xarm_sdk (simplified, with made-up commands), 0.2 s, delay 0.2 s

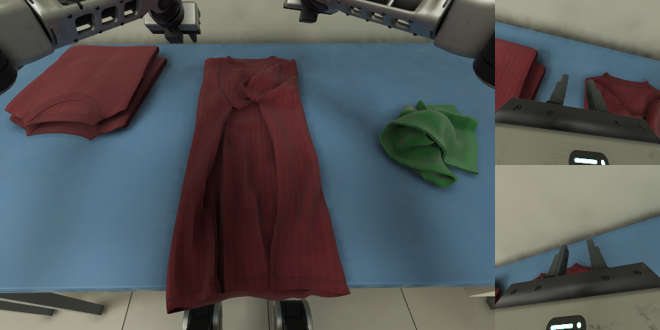R 776 -135 962, 91 2 -41, -3 -99 -11, 36. L 743 164 901, 73 0 -68, 0 -100 -1, 35. Base. Head 0 52. Camera 115 0 1155, 62 0 -79, 0 -100 0
right.set_servo_cartesian([776.5, -134.8, 961.6, -165.3, -65.1, -14.9])
right.set_gripper_position(279)
left.set_servo_cartesian([742.6, 164.2, 900.6, -179.5, -47.0, -0.6])
left.set_gripper_position(267)
base.move(0.0, 0.0, 0.0)
head.move(0.1, 51.9)

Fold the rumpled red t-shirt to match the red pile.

right.set_servo_cartesian([753.3, -139.6, 916.0, -177.6, -52.2, -3.4])
left.set_servo_cartesian([742.6, 164.2, 900.1, -179.5, -47.0, -0.6])
base.move(-0.2, 0.0, 0.0)
